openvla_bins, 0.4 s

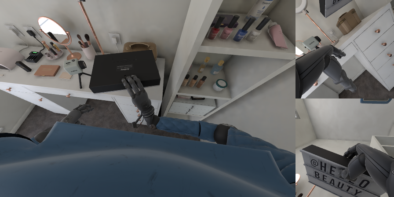R -89 -62 449, -55 -78 28, 2 -35 -94, 40, tips 18 22 123, 27 80 125, 6 79 124, -15 78 121. L -391 114 647, 13 12 98, -31 95 -8, 96, tips 17 13 122, 29 -102 125, 6 -107 125, -18 -107 121. Camera 1352, 0 -48 -88

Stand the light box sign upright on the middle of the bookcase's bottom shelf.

176 162 131 112 112 86 67 128 128 128 129 128 129 128 128 128 128 127 128 128 128 128 128 128 128 255 128 128 128 128 128 128 128 128 128 128 128 128
